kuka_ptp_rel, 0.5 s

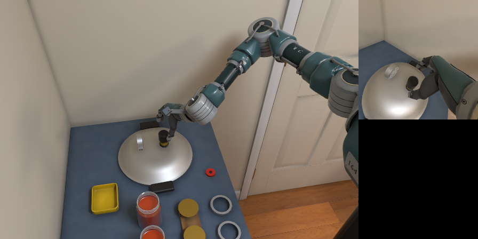R joints 77 77 -101 114 31 -83 136, 495 -426 145, 33 -3 -94, 18 -98 10, 74, tips 15 1 124, 24 88 126, 6 92 125, -10 40 67, -22 40 59. Torso joints 771. Base. Camera 584 342 944, -13 -70 -70, -98 18 0

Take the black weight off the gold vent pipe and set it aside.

PTP_REL {A1 -3.46, A2 -3.49, A3 -0.76, A4 -3.90, A5 -1.63, A6 0.43, A7 4.20}
GRIP(38.8)
SET_thumb({thumb_x 0.5, thumb_y 15.5, thumb_z -0.9})
SET_index({index_x -0.4, index_y -6.7, index_z -0.5})
SET_middle({middle_x 0.0, middle_y -7.0, middle_z -1.0})
SET_ring({ring_x 0.0, ring_y 0.0, ring_z -1.4})
SET_little({little_x 0.5, little_y 0.0, little_z -0.9})
